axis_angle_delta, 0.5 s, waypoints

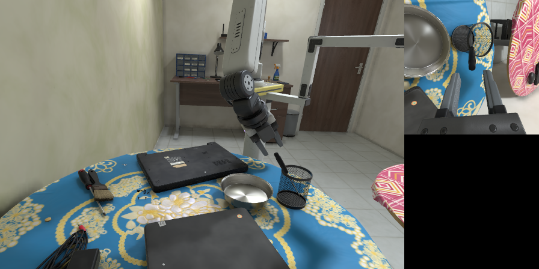R 422 293 187, -55 25 -79, -61 53 59, 32. Camera 924 524 401, -69 -64 -34, -69 72 4

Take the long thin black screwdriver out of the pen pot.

position: -0.8 0.4 -1.1; rotation: -0.56 0.24 -0.79 54.8
